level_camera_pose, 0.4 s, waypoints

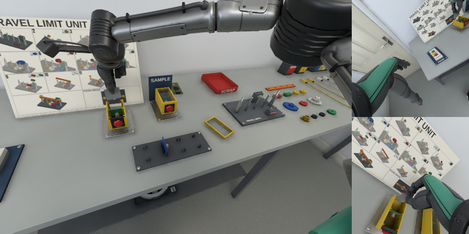R -181 273 417, -3 100 9, -36 -9 93, 0, tips 15 38 124, 24 52 126, 7 54 125, -10 42 56, -22 42 51. L -477 74 -83, 0 100 0, 35 0 -94, 96, tips 15 12 123, 21 -106 124, 4 -106 125, -13 -107 122, -28 -104 102. Base. Head -21 28. Camera 390, 6 67 74, 100 -9 0
R455568354497600509464491593000t500500500i500500500m500500500r500500500l500500500 L381518229500600500535500406096t500500500i500500500m500500500r500500500l500500500 B500500500 E500500

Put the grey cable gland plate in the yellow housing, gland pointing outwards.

R455569355497600508467491594000t501512496i498494497m499494497 B500500501 E501500
